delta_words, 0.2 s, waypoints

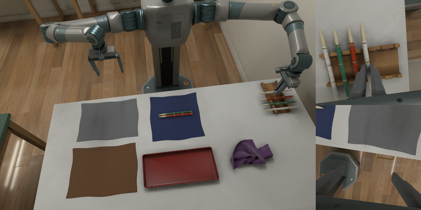R -323 861 743, 0 100 0, -99 0 -11, 128. L 668 1029 683, 0 100 0, -11 0 99, 11. Base. Camera 1934, -5 86 51, 100 6 0

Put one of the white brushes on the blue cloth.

L left 5 up 18 near 1 tipaway 0 close 3 B500500500
